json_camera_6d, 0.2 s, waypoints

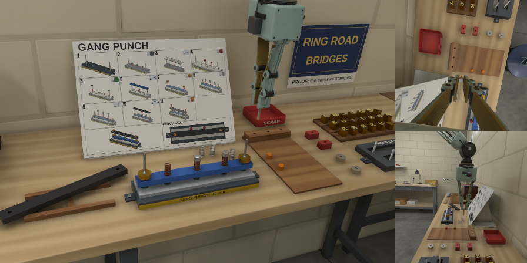R 167 -88 963, -7 88 47, 35 46 -81, 14. Camera 533, 6 -88 -48
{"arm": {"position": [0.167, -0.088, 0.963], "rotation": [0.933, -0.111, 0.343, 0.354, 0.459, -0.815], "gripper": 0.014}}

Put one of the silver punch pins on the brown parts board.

{"arm": {"position": [0.207, -0.098, 0.998], "rotation": [0.934, -0.119, 0.338, 0.353, 0.467, -0.811], "gripper": 0.000}}
